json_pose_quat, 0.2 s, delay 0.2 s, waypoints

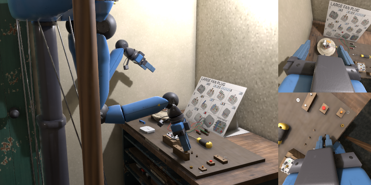R 408 -340 79, 24 -25 -94, -71 -70 0, 11. L 513 250 348, 77 0 -64, 0 -100 0, 94. Base. Camera -318 -1448 638, 40 89 -23, 91 -41 -2
{"right": {"position": [0.408, -0.340, 0.079], "rotation": [0.068, 0.909, -0.378, 0.162], "gripper": 0.011}, "left": {"position": [0.513, 0.250, 0.348], "rotation": [0.001, -0.906, 0.002, -0.423], "gripper": 0.094}, "base": [0.000, 0.000, 0.000]}

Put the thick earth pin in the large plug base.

{"right": {"position": [0.408, -0.340, 0.083], "rotation": [0.068, 0.909, -0.378, 0.163], "gripper": 0.000}, "left": {"position": [0.513, 0.250, 0.349], "rotation": [0.000, -0.907, 0.002, -0.420]}}
